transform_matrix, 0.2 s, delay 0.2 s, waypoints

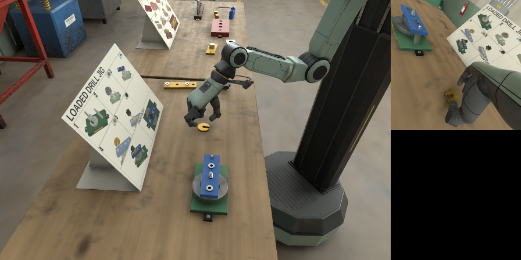R 613 -56 23, 0 0 -100, 100 0 0, 31, tips 21 22 130, 21 91 132, 8 53 90, -14 48 80. Base. Camera 1001 608 649, -36 -67 -65, -88 47 0
matrix: 0.004 1.000 0.001 0.613 1.000 -0.004 0.003 -0.056 0.003 0.001 -1.000 0.023; gripper: 0.031; thumb: 0.021 0.022 0.130; index: 0.021 0.091 0.132; middle: 0.008 0.053 0.090; ring: -0.014 0.048 0.080
base: 0.000 0.000 0.000

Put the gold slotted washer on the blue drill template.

matrix: 0.000 1.000 -0.001 0.612 1.000 0.000 0.004 -0.054 0.004 -0.001 -1.000 0.012; gripper: 0.032
